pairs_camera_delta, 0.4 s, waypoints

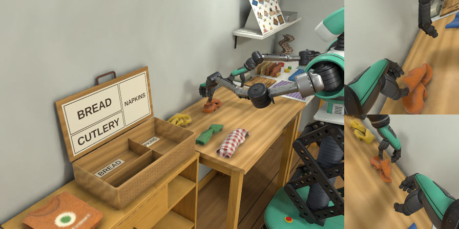R 396 -172 2038, -2 89 46, -96 -14 23, 45, tips 15 17 124, 21 76 126, 4 77 125, -12 78 122, -28 79 109. L 223 -103 1999, -2 81 58, 19 57 -80, 40, tips 15 -19 125, 21 -74 126, 4 -74 125, -13 -75 122, -28 -77 110. Base. Camera 1712, 0 -89 -46

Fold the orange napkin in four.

R: position x=+0 y=+0 z=+0 grip=+1 thumb thumb_x=+0 thumb_y=+0 thumb_z=+0 index index_x=+0 index_y=+0 index_z=+0 middle middle_x=+0 middle_y=+0 middle_z=+0 ring ring_x=+0 ring_y=+0 ring_z=+0 little little_x=+0 little_y=+0 little_z=+0 | L: position x=-1 y=+22 z=+16 rotation rx=+0.1 ry=+2.0 rz=+1.6 grip=+1 thumb thumb_x=+0 thumb_y=+0 thumb_z=+0 index index_x=+0 index_y=+0 index_z=+0 middle middle_x=+0 middle_y=+0 middle_z=+0 little little_x=+0 little_y=+1 little_z=+0
